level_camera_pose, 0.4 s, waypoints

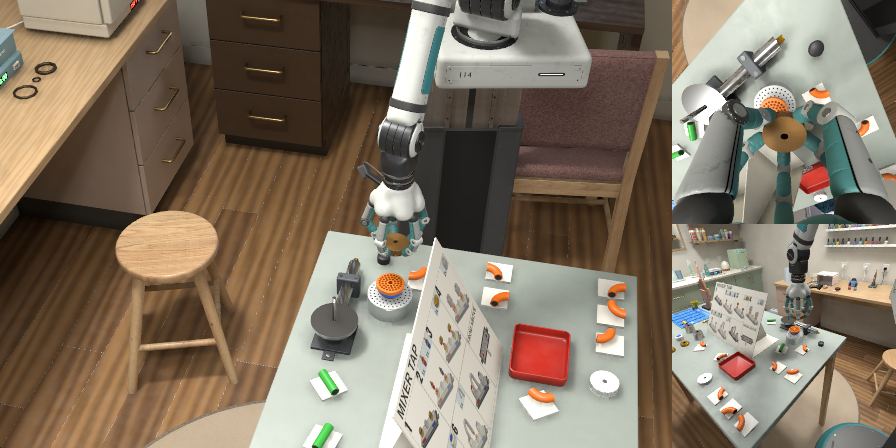R 112 1261 1438, -1 100 -1, 97 0 -25, 46, tips 0 -30 146, 29 -9 147, 19 26 147, -18 25 147, -29 -10 147. Base. Camera 1419, 0 65 76, 100 0 0
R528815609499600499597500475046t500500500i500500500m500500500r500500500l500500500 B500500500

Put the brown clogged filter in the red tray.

R565819608500600500588500453031t500511495i481506492m488486493r512483491l518507492
